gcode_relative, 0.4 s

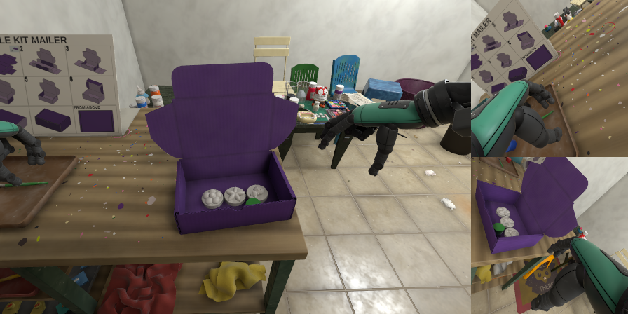R 534 -241 928, 8 12 -99, 67 73 14, 88, tips 15 -5 124, 24 98 126, 6 98 125, -10 40 66, -22 39 60. L 534 409 902, 0 0 -100, -100 -5 0, 44, tips 15 -17 124, 24 -76 125, 7 -77 126, -10 -40 66, -21 -39 60. Base. Head -2 26. Camera 199 -3 1205, 77 -3 -64, -3 -100 1

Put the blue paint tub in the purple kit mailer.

T1 G91 G1 X0.0 Y0.0 Z0.0 A0.0 B0.0 C0.0 S88.2
T2 G91 G1 X10.4 Y111.8 Z-9.7 A-0.3 B-0.1 C20.3 S44.0
